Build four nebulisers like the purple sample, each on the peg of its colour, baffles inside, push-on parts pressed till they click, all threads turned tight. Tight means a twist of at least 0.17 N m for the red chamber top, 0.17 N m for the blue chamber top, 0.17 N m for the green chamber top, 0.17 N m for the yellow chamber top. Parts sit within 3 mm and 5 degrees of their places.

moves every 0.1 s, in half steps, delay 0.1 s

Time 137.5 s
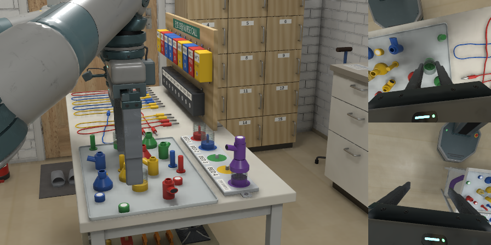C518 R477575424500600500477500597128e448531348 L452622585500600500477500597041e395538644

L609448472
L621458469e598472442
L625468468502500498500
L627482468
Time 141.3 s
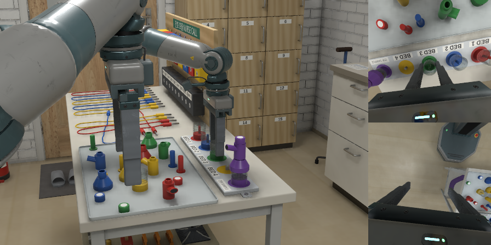C518 R477575424500600500477500597128e448531348 L523628568501600500478500597041e445546600

hold
L494516501
L494498501
L496494500
L496494500498498502510
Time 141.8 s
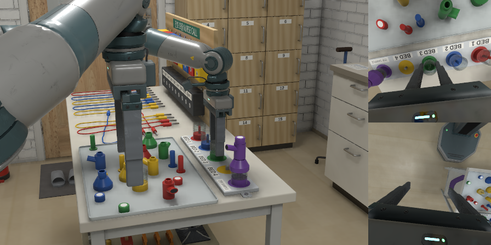C518 R478576424500600500477500597128e448532348 L523628568501600500478500597040e445545601

hold
hold
hold
L496496500500500500500
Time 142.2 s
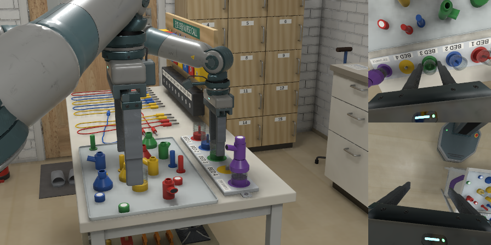C518 R477575424500600500477500597128e448532348 L523627568500600500477500597050e445545601

L496486500
L496472502
L496450500
L494434499500500500506
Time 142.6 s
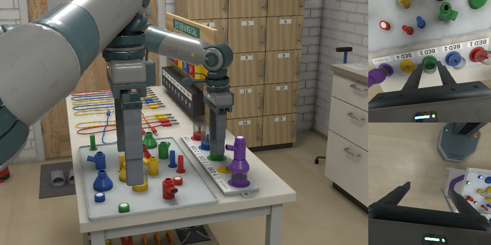C518 R477575424500600500477500597128e448531348 L523625568500600500477500597050e445544601

L485434490
L469450478500502500500
L448472458e490474513
L428488440500504500500
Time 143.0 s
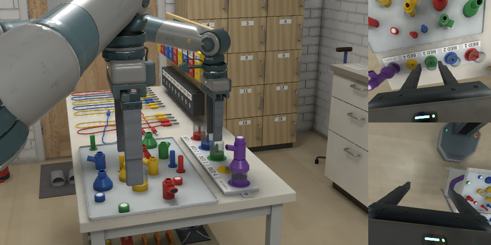C518 R477575424500600500477500597128e448531348 L519614565501600500477500597056e443538603

L413496428
L404498423498504500500
L401500419498506502500
L401500417
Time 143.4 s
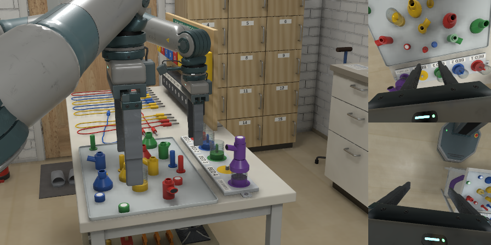C518 R477575424500600500477500597128e448532348 L505614552501600500480500598056e440534607

L401502417498504502500e501490496
L401502417498504502500e505490491
L401502417500506502500e512488480
L403500419
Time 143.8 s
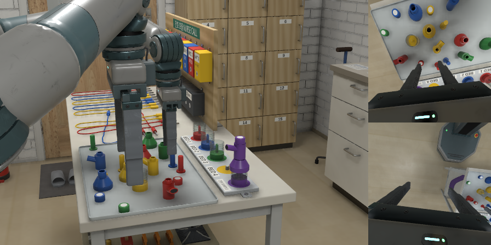C518 R477575424500600500477500597128e448532348 L487614537501600500483500598056e440532607

L413500428500504500500
L426500441498504500500
L449504460
L469510476
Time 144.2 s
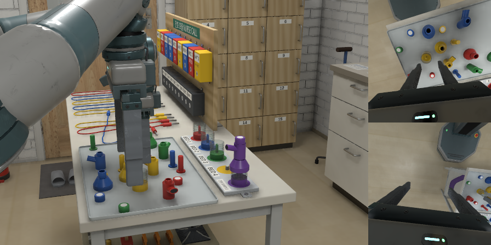C518 R477575424500600500477500597128e448532348 L473614525501600500485500599056e442530603

L485514490
L494516497
L496512500
hold
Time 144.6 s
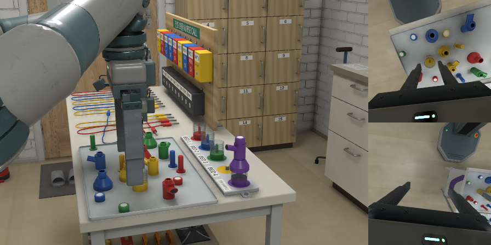C518 R477575424500600500477500597128e448532348 L470617523501600500486500599056e443532602

hold
hold
L498508500
L498520500
L498542500
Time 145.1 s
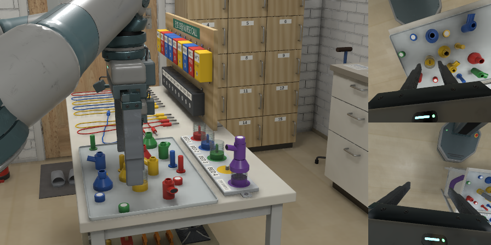C518 R477575424500600500477500597128e448532348 L470618523500600500486500599056e444533602

L500554502500502500500e509532491
L498552502
L498538502
L496520500500500500500
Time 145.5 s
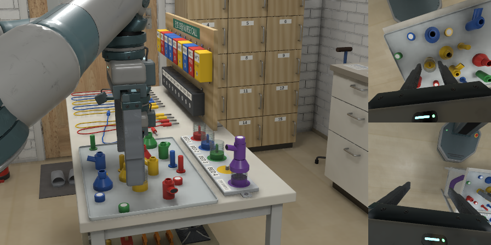C518 R477575424500600500477500597128e448532348 L470626523500600500486500599056e444537601

hold
hold
hold
L498498502500500500460
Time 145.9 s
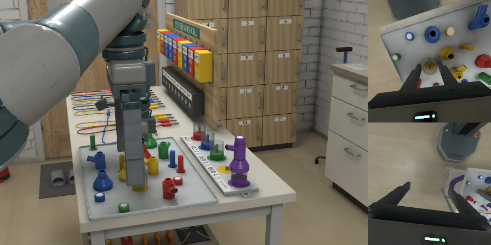C518 R477575424500600500477500597128e448532348 L470629523500600500486500599056e445539601

L498498502500500500460
L498498502500500500460
L498498500500500500490
L498492500500500500490
L498480500500500500490
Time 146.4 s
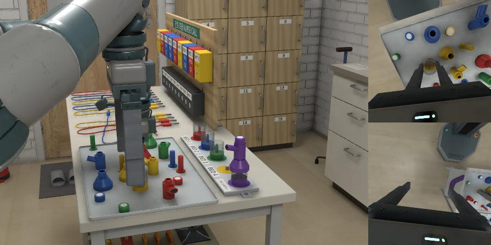C518 R477575424500600500477500597128e448532348 L470629523500600500486500599040e445539601

L509464505
L526452513
L551452524
L581466534
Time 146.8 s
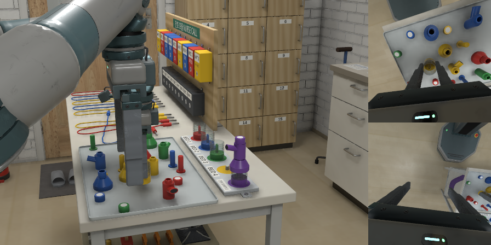C518 R477575424500600500477500597128e448532348 L475622524499600500486500599040e444535601

L602480544
L615490550e508506487
L619494552e513506478
L621496552
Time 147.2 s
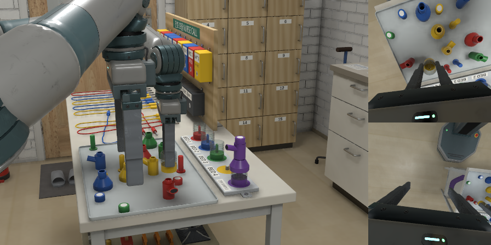C518 R477576424500600500477500597128e448532348 L491619531498600500486500599040e444535601

L621494552
L621494552
L615496550
L604498546
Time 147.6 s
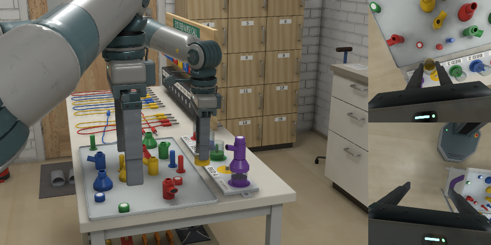C518 R477575424500600500477500597128e448532348 L514619540498600500486500599040e448538595

L581502536
L555506523
L528510513
L511516507
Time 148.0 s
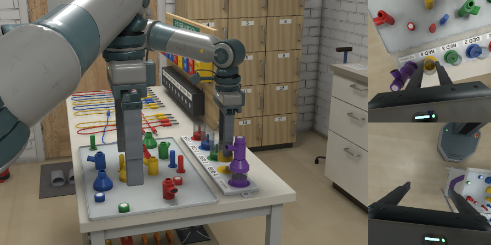C518 R478575424500600500477500597128e448532348 L528620546499600500486500599040e452541586

L502514502
L498510502
hold
hold
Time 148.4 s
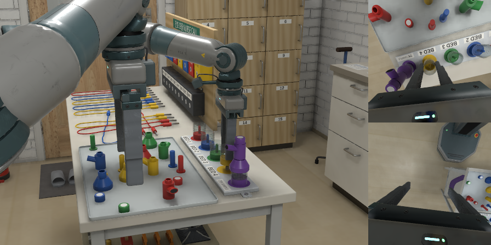C518 R477575424500600500477500597128e448532348 L528622546499600500486500599040e453543584

hold
L498502500500500498500
L498510500
L498516500
L496520500
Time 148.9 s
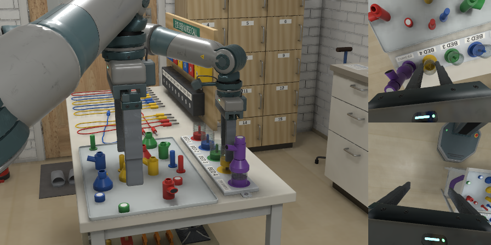C518 R477575424500600500477500597128e448532348 L529623546500600500486500599040e453543585

L496526500
L496534500
L498542500
L498542500
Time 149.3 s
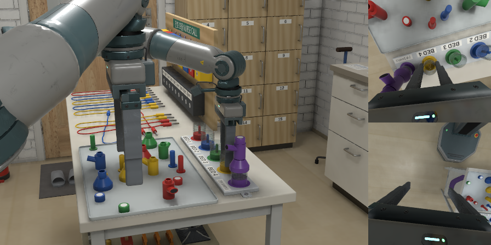C518 R477575424500600500477500597128e448532348 L528627546500600500486500599040e453546585

L498542500
L498544500
hold
hold
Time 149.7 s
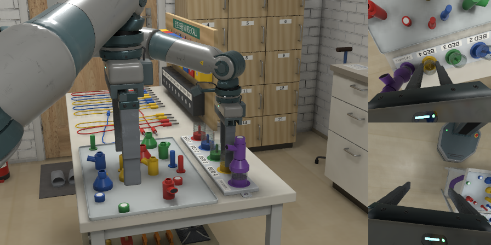C518 R477575424500600500477500597128e449532348 L528627546500600500486500599040e453547584

hold
L498518500
L498498500
L498494500
L498494500498500500511
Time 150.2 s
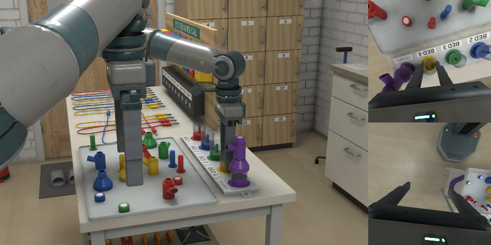C518 R478576424500600500477500597128e449532348 L528627546500600500486500599040e453547584

hold
hold
L496494499500500500500
L496494500
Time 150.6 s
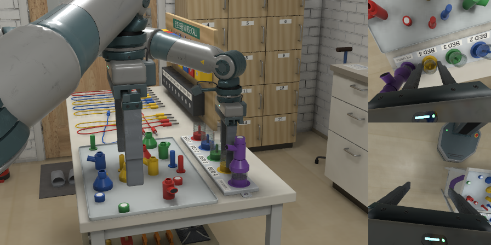C518 R477575424500600500477500597128e448532348 L529627546500600499486501599051e453546585

L498484500
L496470502
L494446501
L486432502500498500500
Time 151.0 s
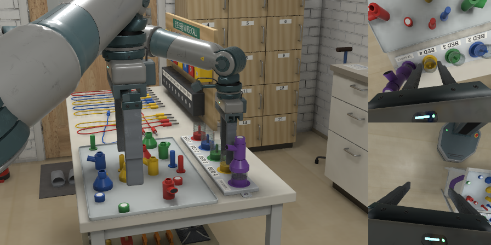C518 R477575424500600500477500597128e448532348 L528623546500600500486500599051e453545585

L464438502e487458526
L438460506500496500500e472462552
L404480510500492500500
L382492510500490500500
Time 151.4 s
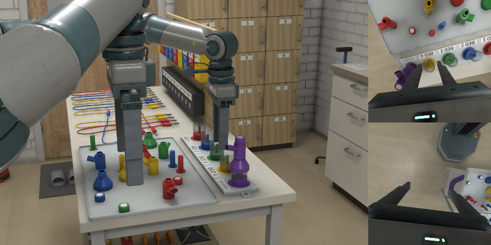C518 R477575424500600500477500597128e448532348 L522614547501600500485500599051e450537590

L376496511500490500500
L386498508498492502477
L414502507498494502500
L444506503
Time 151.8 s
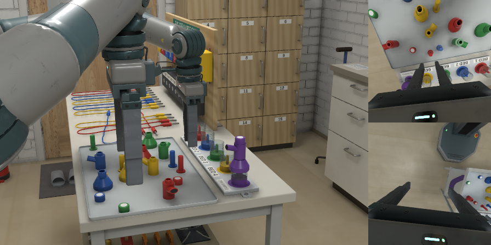C518 R477575424500600500477500597128e448532348 L501613548501600500479500598028e441533606

L472514501
L488518501
L496514502
hold
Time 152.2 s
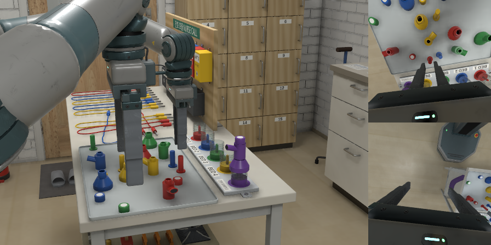C518 R477575424500600500477500597128e448532348 L496616548501600500478500598028e438534610

hold
hold
L498506500500498500500
L498516500
L496530500
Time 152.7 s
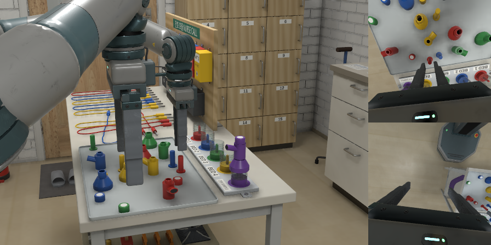C518 R477575424500600500477500597128e448532348 L497617548500600500477500597028e438535610

L496540502
L496538502
L498528502500500500500
L498514500
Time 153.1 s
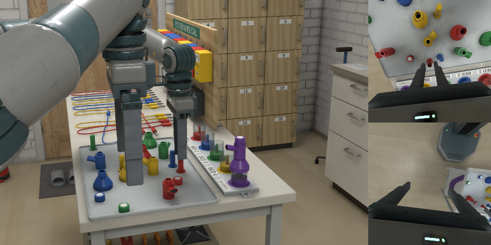C518 R477575424500600500477500597128e448532348 L496623549500600500477500597028e439538610

hold
hold
hold
L498498502500500500472
hold
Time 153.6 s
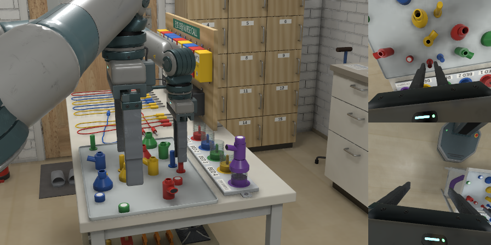C518 R477575424500600500477500597128e448532348 L496625548500600500477500597028e439539609

hold
hold
L498492500
L498478500
L499462512e496478502
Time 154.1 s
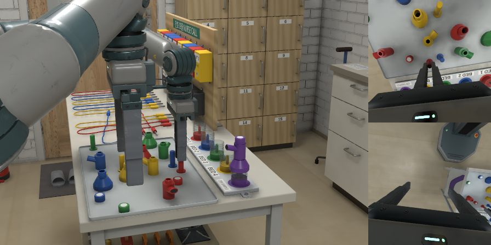C518 R477575424500600500477500597128e448532348 L496625549500600500477500597014e439539609

L504446532e487468512
L511442559
L519448588
L524456610
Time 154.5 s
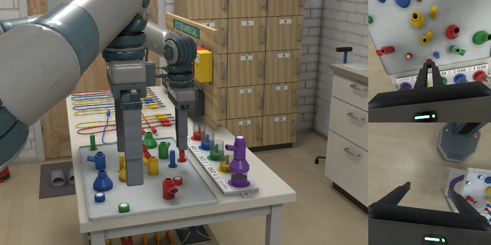C518 R477576424500600500477500597128e448532348 L498616555500600500477500597014e435534613

L527460624
L528462628
L528462628
L526468630e482490518
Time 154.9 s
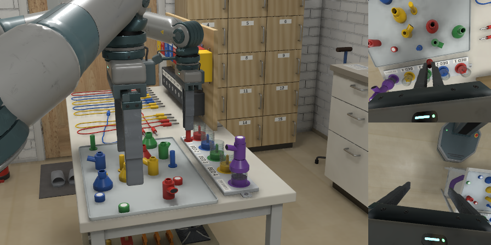C518 R477575424500600500477500597128e448532348 L503609574500600499477501597014e430533619

L528476630e486496514
L528486626
L524494614
L519500592
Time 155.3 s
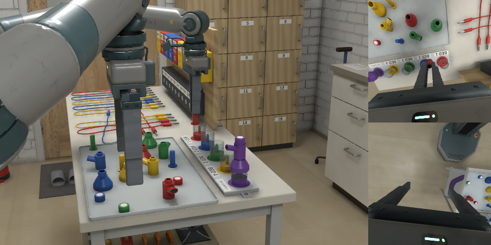C518 R477575424500600500477500597128e448531348 L508605596500600499477501597014e427532622

L512504563
L506510535
L502516514
L499516504
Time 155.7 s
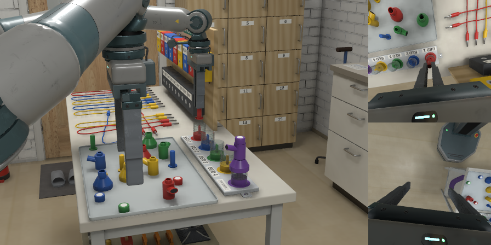C518 R477575424500600500477500597128e448532348 L511606609500600499477501597014e427534623

L498510500
hold
hold
hold
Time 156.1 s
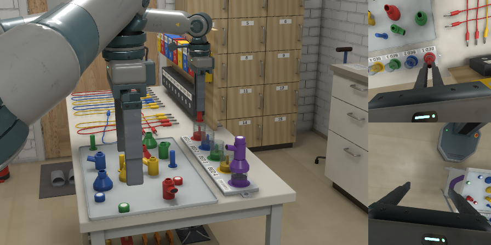C518 R477575424500600500477500597128e448532348 L511608610500600500477500597014e427535623

hold
hold
L498498498
hold
hold
L498498498
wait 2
L498510500
L498522502
L496530502
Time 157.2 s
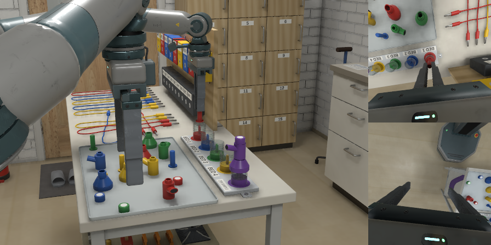C518 R477575424500600500477500597128e448531348 L511608610500600500477500597014e427535623

L496530500
L496530500
L498532500
L498528500
